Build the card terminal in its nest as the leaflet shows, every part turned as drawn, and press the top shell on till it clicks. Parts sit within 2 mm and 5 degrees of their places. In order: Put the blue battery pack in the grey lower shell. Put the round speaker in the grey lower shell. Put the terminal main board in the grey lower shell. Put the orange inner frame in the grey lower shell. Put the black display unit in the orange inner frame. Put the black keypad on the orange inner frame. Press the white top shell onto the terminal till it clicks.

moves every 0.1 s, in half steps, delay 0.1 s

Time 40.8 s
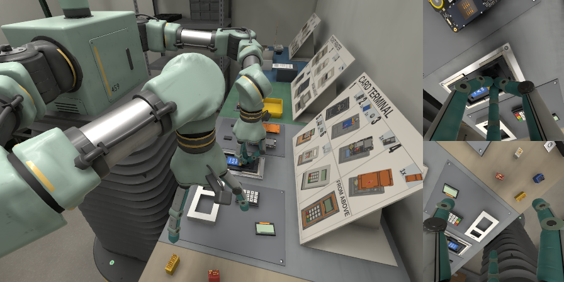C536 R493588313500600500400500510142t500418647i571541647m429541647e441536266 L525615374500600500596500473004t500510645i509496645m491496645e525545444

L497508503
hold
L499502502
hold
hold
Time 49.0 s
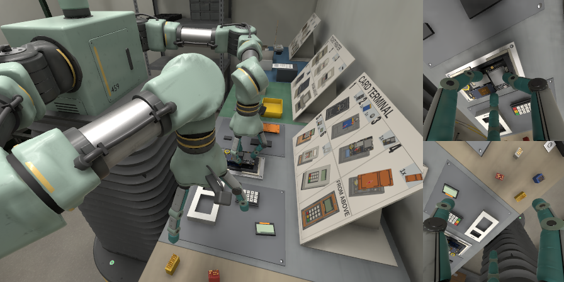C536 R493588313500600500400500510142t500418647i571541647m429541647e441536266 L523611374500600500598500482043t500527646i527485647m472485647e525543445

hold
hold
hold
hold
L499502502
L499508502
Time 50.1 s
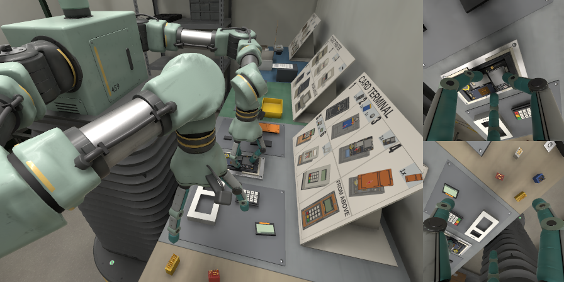C536 R493588313500600500400500510142t500418647i571541647m429541647e441536266 L523614374500600499598500482043t500527646i527485647m472485647e525545444

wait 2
Lt500493498i489506496m513506496
Lt500498499i494503498m507503498
Lt500505500i500499499m501499499
Lt500507500i503498500m498498499
Lt500507501i503497500m498497500
Lm498497500
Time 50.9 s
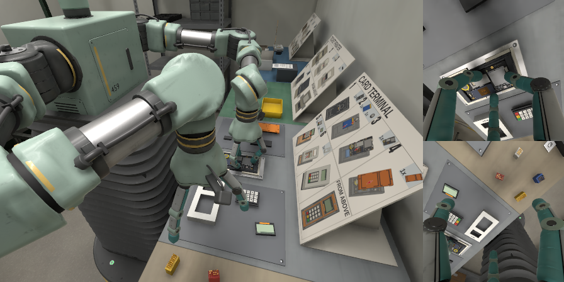C536 R493588313500600500400500510142t500418647i571541647m429541647e441536266 L523614374499600499598500482050t500533646i529484646m471484646e525545444

Lt500501500
Lt500501500
L499494502
L499486502m500501500
L504468511
L514446527500502500500
L536436557500504500500
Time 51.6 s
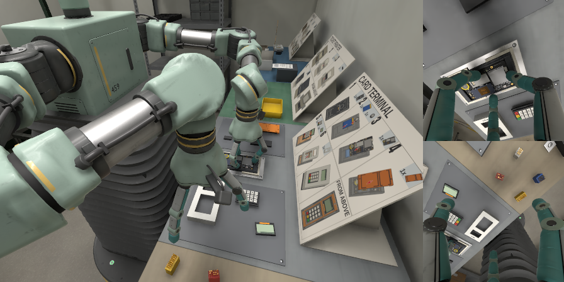C536 R494588313500600500400500510142t500418647i571541647m429541647e441536266 L523613374500600499598500482053t500534647i530483647m470483647e525543445

L564440593500506500500
L588456624500506500500
L600474644500508500500
L607486655500508500500
L608492656501508498500
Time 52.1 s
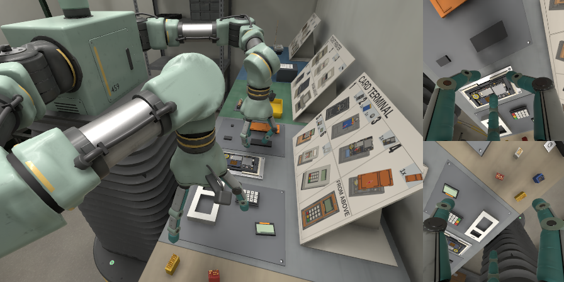C536 R494588313500600500400500510142t500418647i571541647m429541647e441536266 L536604392499600499598500478053t500534647i530483647m470483647e525536465

L606496652501508498500
L600498644
L585502624501506498500
L563508594
L541512561
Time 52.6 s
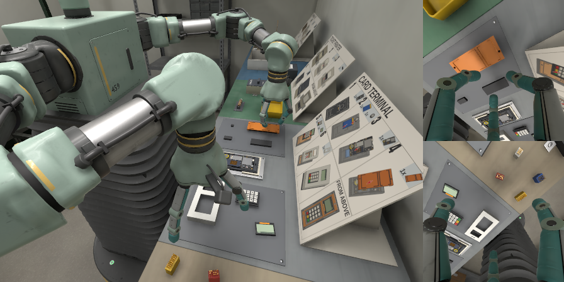C536 R493588313500600500400500510142t500418647i571541647m429541647e441536266 L555604418500600500597500474053t500534647i530483647m470483647e522534481

L521514532
L507512513
L501508506
hold
hold
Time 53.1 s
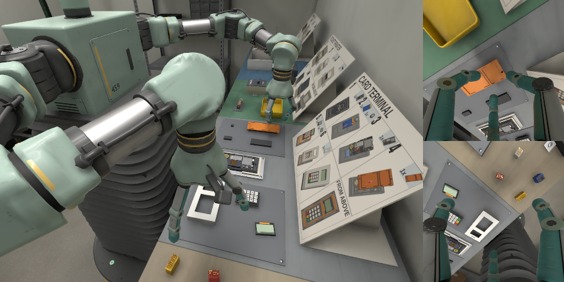C536 R494588313500600500400500510142t500418647i571541647m429541647e441536266 L559606424500600500596500473053t500534647i530483647m470483647e522535483

hold
hold
L494506501t500509500i507496500m493496500
L490516500t500510500i508495500m492495500
L487530500
L487542500
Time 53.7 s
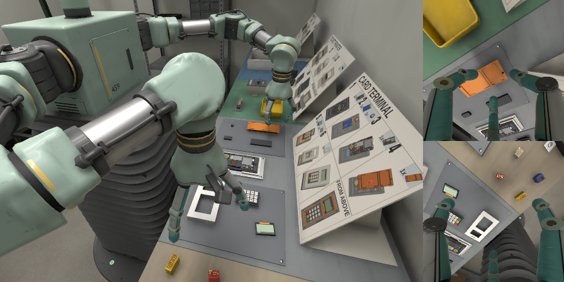C536 R494588313500600500400500510142t500418647i571541647m429541647e441536266 L558609424500600500596500473068t500543647i536479647m464479647e522537483

L490542500i502499500
L494538501
L497526500
L497518500
hold
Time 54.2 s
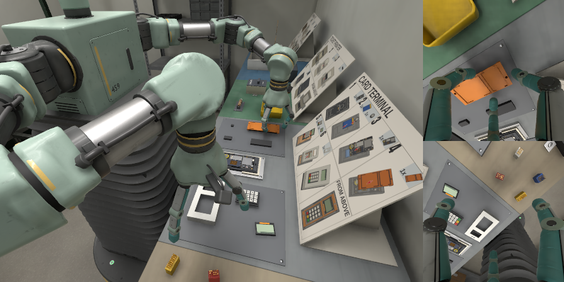C536 R494588313500600500400500510142t500418647i571541647m429541647e441536266 L557615424500600500596500473071t500544647i538478647m462478647e522541483

hold
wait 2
Lt500496500i496502500m504502500
Lt500488500i490506500m510506500
Lt500488500i490506500m510506500
Lt500488500i490506500m510506500
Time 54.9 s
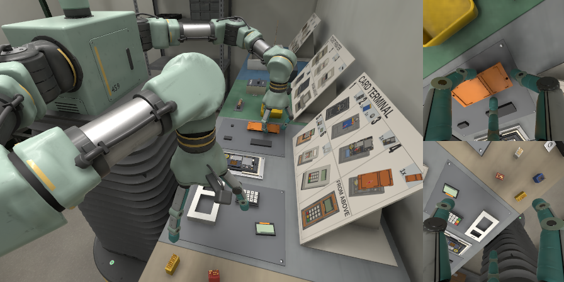C536 R494588313500600500400500510142t500418647i571541647m429541647e441536266 L557616424500600500596500473059t500537647i533481647m467481647e522541483

Lt500490500i490506500m510506500
Lt500498499i495502498m505502498
Lt500497498i491504497m509504497
Lt500495497i488505495m512505495
Li487506496
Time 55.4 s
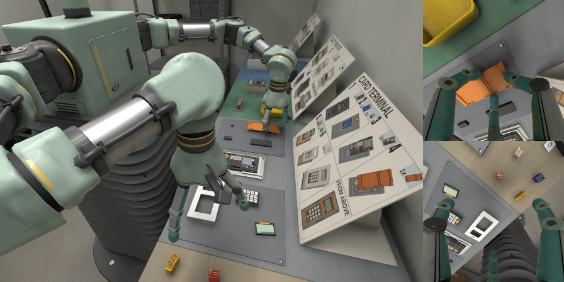C536 R494588313500600500400500510142t500418647i571541647m429541647e441536266 L557616424500600500596500473050t500530646i531484647m470484647e522541483

L497494503t500494498m513505496
L497490503
L497480503
L499472502
L499468502
L497470500
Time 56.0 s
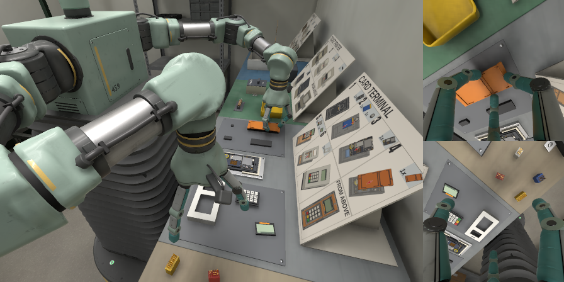C536 R494588313500600500400500510142t500418647i571541647m429541647e441536266 L557613424500600500596500473049t500529646i531485647m470484647e521539483

hold
L497486500
hold
hold
hold
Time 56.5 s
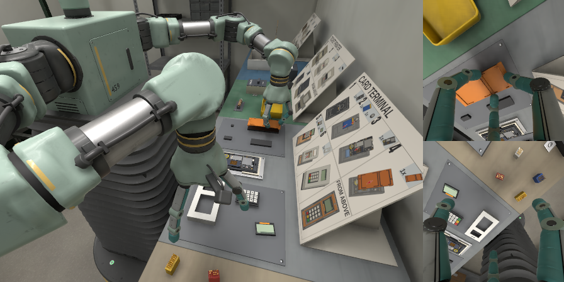C536 R494588313500600500400500510142t500418647i571541647m429541647e441536266 L557611424500600500596500473049t500529646i531485647m470484647e521538483

hold
L497490500
L495482496
L485470477
L468466451
L444470414
L426478381
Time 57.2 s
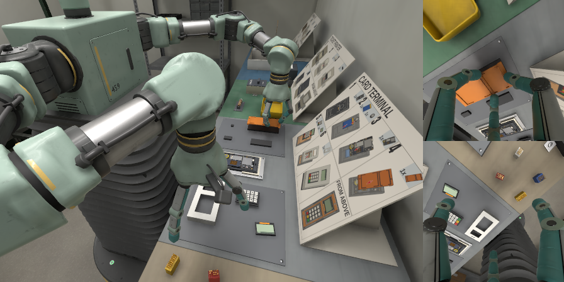C536 R494588313500600500400500510142t500418647i571541647m429541647e441536266 L555607420500600500596500473049t500529646i531485647m470484647e522536481

L412486360
L405492350
L402496347499498502500
L404498348
L409502358
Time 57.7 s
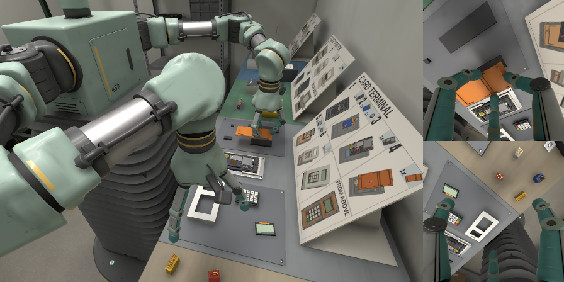C536 R494588313500600500400500510142t500418647i571541647m429541647e441536266 L539605395500600500596500473049t500529646i531485647m470484647e526536461

L417508374
L439516407
L458524441
L480524471
L490520490
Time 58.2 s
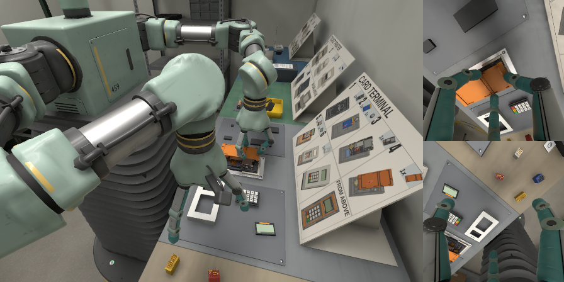C536 R493588312500600500400500510142t500418647i571541647m429541647e441536266 L527608375500600500597500474049t500529646i531485647m470484647e525540444

L496512499
hold
hold
hold
L499498502
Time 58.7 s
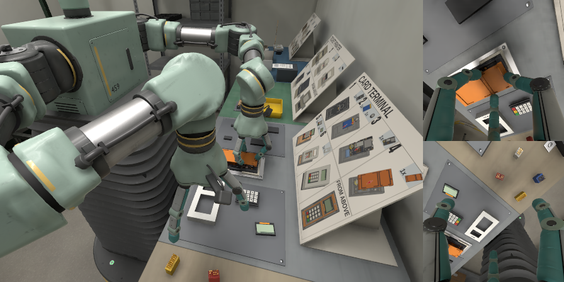C536 R493588313500600500400500510142t500418647i571541647m429541647e441536266 L526610374500600500597500474049t500529646i531485647m470484647e525541444

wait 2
L499502502
L499506502
L499510502
L499510502
L497510503
L497508503
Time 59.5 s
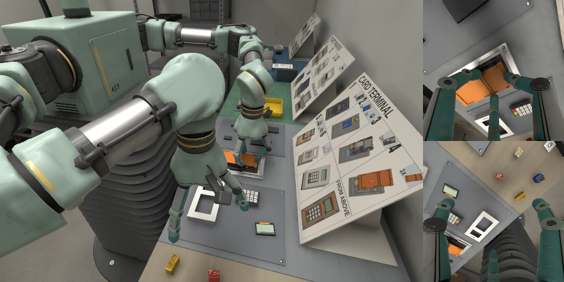C536 R493588313500600500400500510142t500418647i571541647m429541647e441536266 L526612373500600500597500474049t500529646i531485647m470485647e525542443

L497506503
L499504502
L500502503
hold
hold
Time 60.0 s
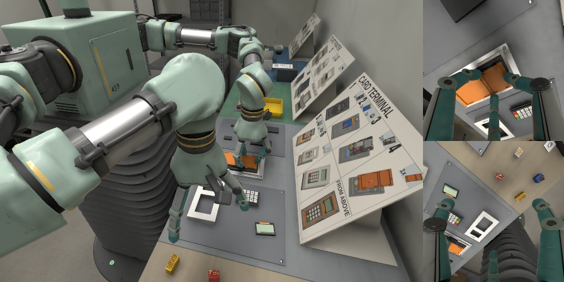C536 R493588313500600500400500510142t500418647i571541647m429541647e441536266 L526613374500600500597500474049t500529646i531485647m470485647e525543443

R500498503t500504500i497498500m503498500 Lm512505496
R505498504t500512500i490494500m510494500 Lt500499499i491502497m509503497
R510500503i490494500m510494500 Lt500505500i498499499m502499499
R516502505t500510500i491495500m509495500 Lt500510501i502496500m497496500
R525504507t500507499i491495499m509495499 Li503495500
R534506509t500506500i491495500m509495500 Li504495500m496496500
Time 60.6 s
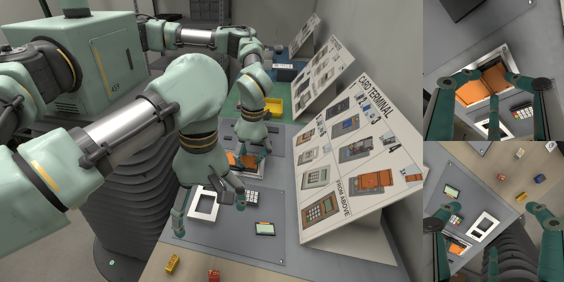C536 R495589313500600500400500510121t500431647i559534647m441534647e443536267 L526613374500600500597500474055t500535646i531483646m469483647e525543443

R550510512t500505500i491495500m509495500 L496490502i503497500m498498500
R564514513t500506500i490494500m510494500 L496478505i501499500
R578518514t500507500i490494500m510494500 L497456516i500501500
R586522515t500508500i490494500m510494500 L501436534
R590524516t500508500i490494500m510494500 L504420572
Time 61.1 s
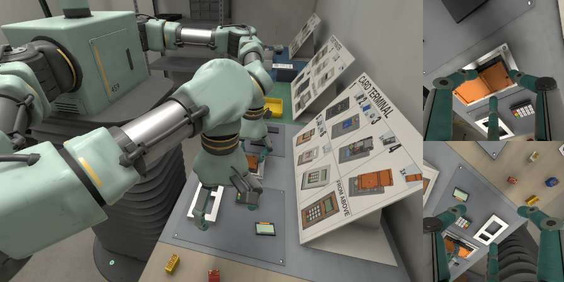C536 R506591314500600500400500510092t500441647i545526647m455526647e452537272 L526610374500600500597500474062t500539647i534480647m466480647e525540445

R591526517t500508500i490494500m510494500 L504416611
R590530516t500508500i490494500m510494500 L504424645
R587534516t500508500i489494500m511494500 L504436665
R578540514t500512500i495497500m505497500 L505450676
R564542513t500512500i495497500m505497500 L502460679
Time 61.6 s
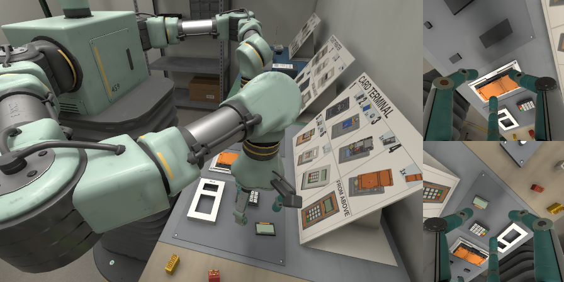C536 R523597317500600500400500510062t500454647i531518647m469518647e464540280 L528597396500600499597500474062t500539647i534481647m466480647e525531469

R547542509t500512500i498499500m502499500 L503466682503500500500
R531538507t500503499i493496498m507496498 L502468679
R517530504t500514496i480489492m520489492 L503470669
R509524502t500504499i496498499m504498499 L502472651
R504518501t500513497i489494496m511494496 L502478619
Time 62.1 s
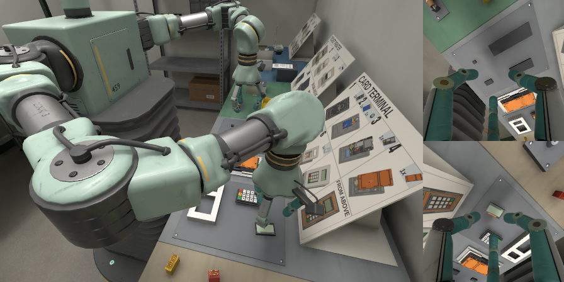C536 R531605318500600500400500510032t500470645i518510643m482510643e468544285 L529591428500600500597500474062t500539647i534481647m466480647e514527500

R502514501t500496502i511506504m489506504 L501484585
R500510500t500496502 L500490554
R498508499 L499492533
Ri505503501m495503501
hold
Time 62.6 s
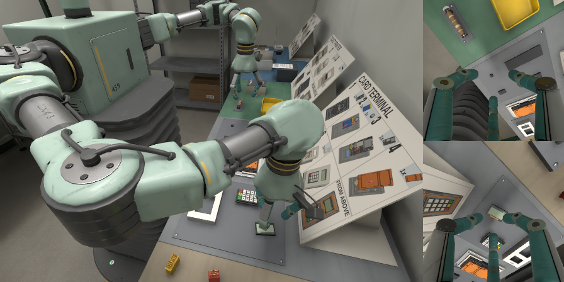C536 R531608318500600500400500510045t500469647i526515646m474515646e469546285 L530589442500600500597500474062t500539647i534481647m466480647e507526509

hold
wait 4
R497496497 L497498497
hold
hold
hold
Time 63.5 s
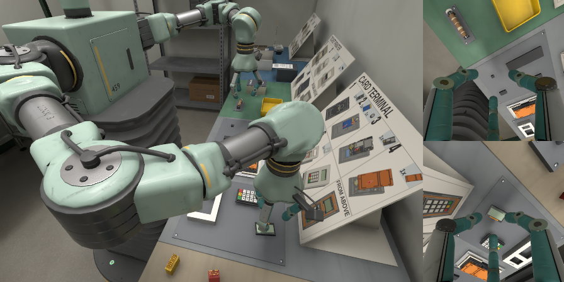C536 R531608318500600500400500510047t500468647i527516646m473516646e469546285 L530589443500600500597500474062t500539647i534481647m466480647e507526509

R497498500 L498498499
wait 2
R497504500
R496512499
R496526499
R497538497
R497542497
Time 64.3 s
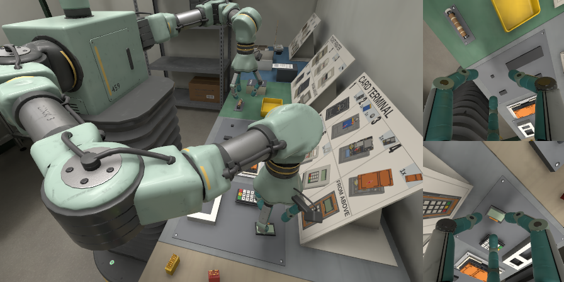C536 R531610318500600500400500510047t500468647i527516646m473516646e468547285 L530589443500600500597500474062t500539647i534481647m466480647e507526509

R498540499
R497534500
R497524500
R497518500
R497512500
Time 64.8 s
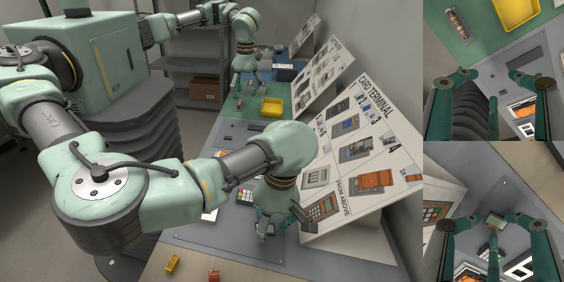C536 R531617318500600500400500510047t500468647i527516646m473516646e468551286 L530589443500600500597500474062t500539647i534481647m466480647e507526509

hold
hold
hold
hold
Rt500504500i497498500m503498500
Rt500512500i490494500m510494500
